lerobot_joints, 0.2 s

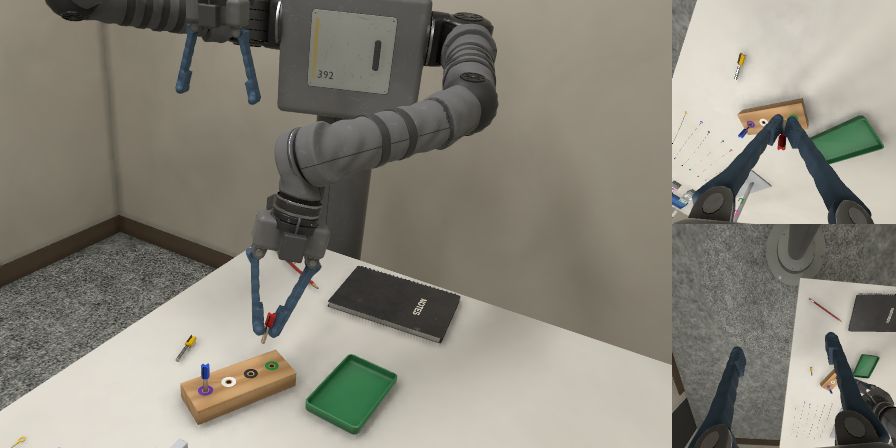R joints 98 54 -68 130 -120 138 -145, 355 -217 324, 0 0 -100, 13 99 0, 124. L joints 82 2 -91 50 -122 82 -139, 700 -43 84, 21 -15 -97, -24 95 -20, 4. Camera 1349 80 574, -90 -5 -44, -10 99 9
{"right_j1.pos": 97.6, "right_j2.pos": 54.1, "right_j3.pos": -68.0, "right_j4.pos": 130.2, "right_j5.pos": -120.4, "right_j6.pos": 138.4, "right_j7.pos": -144.7, "right_grip.pos": 100, "left_j1.pos": 81.8, "left_j2.pos": 1.7, "left_j3.pos": -90.7, "left_j4.pos": 49.5, "left_j5.pos": -122.5, "left_j6.pos": 81.9, "left_j7.pos": -139.1, "left_grip.pos": 4}

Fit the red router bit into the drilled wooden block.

{"right_j1.pos": 97.5, "right_j2.pos": 54.1, "right_j3.pos": -67.9, "right_j4.pos": 130.2, "right_j5.pos": -120.3, "right_j6.pos": 138.3, "right_j7.pos": -144.7, "right_grip.pos": 100, "left_j1.pos": 81.6, "left_j2.pos": -6.1, "left_j3.pos": -94.9, "left_j4.pos": 38.1, "left_j5.pos": -124.7, "left_j6.pos": 79.4, "left_j7.pos": -147.3, "left_grip.pos": 0}
